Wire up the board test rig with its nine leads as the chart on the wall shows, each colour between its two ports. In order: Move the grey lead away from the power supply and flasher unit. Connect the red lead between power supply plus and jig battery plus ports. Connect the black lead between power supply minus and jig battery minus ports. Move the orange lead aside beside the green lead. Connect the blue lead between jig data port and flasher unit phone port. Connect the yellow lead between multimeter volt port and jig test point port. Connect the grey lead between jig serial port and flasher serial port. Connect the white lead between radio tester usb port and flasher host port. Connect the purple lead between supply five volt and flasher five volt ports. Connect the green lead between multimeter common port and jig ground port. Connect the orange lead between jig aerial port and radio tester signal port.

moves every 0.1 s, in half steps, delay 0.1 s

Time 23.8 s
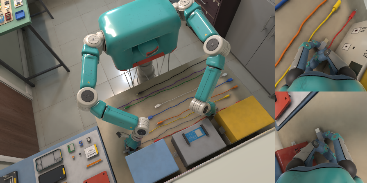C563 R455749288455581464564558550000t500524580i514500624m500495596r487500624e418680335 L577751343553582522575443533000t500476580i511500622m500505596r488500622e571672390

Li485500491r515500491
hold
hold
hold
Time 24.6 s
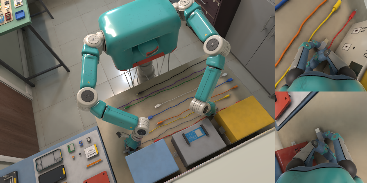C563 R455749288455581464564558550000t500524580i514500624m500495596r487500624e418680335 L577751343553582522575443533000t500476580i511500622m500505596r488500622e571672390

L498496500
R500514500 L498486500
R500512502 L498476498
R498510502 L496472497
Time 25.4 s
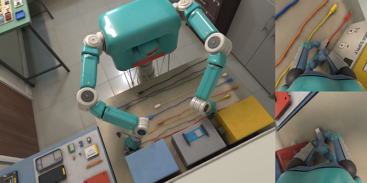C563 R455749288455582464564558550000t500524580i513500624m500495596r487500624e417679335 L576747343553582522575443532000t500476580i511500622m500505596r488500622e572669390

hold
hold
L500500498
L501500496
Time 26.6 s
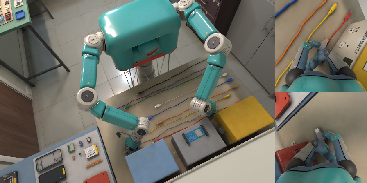C563 R455749289455582464564558550000t500524580i513500624m500495596r489500623e417679335 L577747342552582523575443532000t500476580i511500622m500505596r488500622e571669390

Rr512500494
Rt500500504
Ri487500494
hold
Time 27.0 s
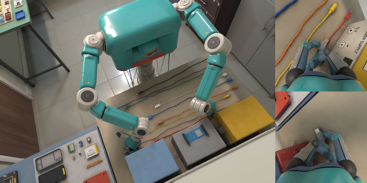C563 R455749288455582464564558550000t500524580i513500624m500495596r489500623e417679335 L577747342552582522575443532000t500476580i511500622m500505596r488500622e571669390

Rt500500505
hold
Ri488501494r512501494
Ri491500497r509500496
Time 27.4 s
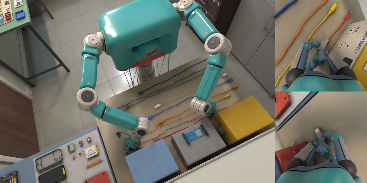C563 R455749288455582464564558550000t500524580i513500624m500495596r489500623e417679335 L577747342552582522575443532000t500476580i511500622m500505596r488500622e571669390

Ri485500491r515500491
hold
Ri484500491
Rt500499504i484500492r514500492
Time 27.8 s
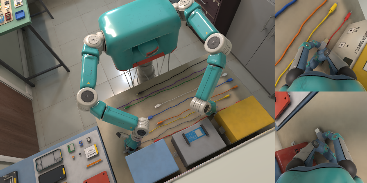C563 R455749288455582464564558550000t500524580i513500623m500495596r490500623e417680335 L577747342552582523575443532000t500476580i511500622m500505596r488500622e571669390

hold
hold
Rt500500505
Rm500493489
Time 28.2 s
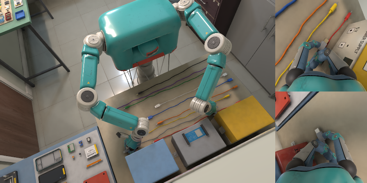C563 R455750288455582464564558550000t500523580i513500623m500495596r490500623e417680335 L577747342552582523575443532000t500476580i511500622m500505596r488500622e571669390

hold
hold
R500498502
R502488502
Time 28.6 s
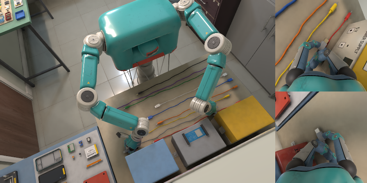C563 R455750288455582464564558550000t500524580i513500623m500495596r490500623e417680335 L577747342552582523575443532000t500476580i511500622m500505596r488500622e571669390

R502478502
R501472504t500500504
R501480504
hold
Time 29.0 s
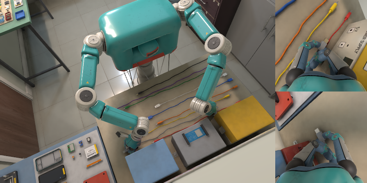C563 R455747289455582465565557551000t500524580i513500623m500495596r490500623e417678335 L577747342552582523575443532000t500476580i511500622m500505596r488500622e571669390

Rt500500505
hold
R499494504 L499494504
R497476510 L496476512
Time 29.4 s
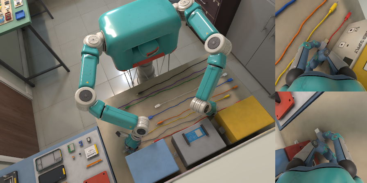C563 R455746289455582465565557551000t500524580i513500623m500495596r490500623e417677335 L577747342552582523575443532000t500476580i511500622m500505596r488500622e571669390

R491454517e482468501 L491454519
R485434532e471454502 L485432532
R481428548500502500500 L481426548
R474450565500506500500 L471450568
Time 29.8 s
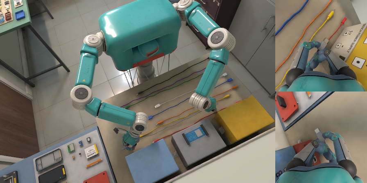C563 R453737293455582464565557551000t500524580i513500623m500495596r490500623e413671335 L575738346552582522576443532000t500476580i511500622m500505596r488500622e574661392

R466482580500510500500 L465482586e521456523
R463494587500512500500 L462494591500498498500e517462523
R462496589500512500500e464490509 L460496591e513472518
R462498589500510500500e470486510 L460498593e508476513
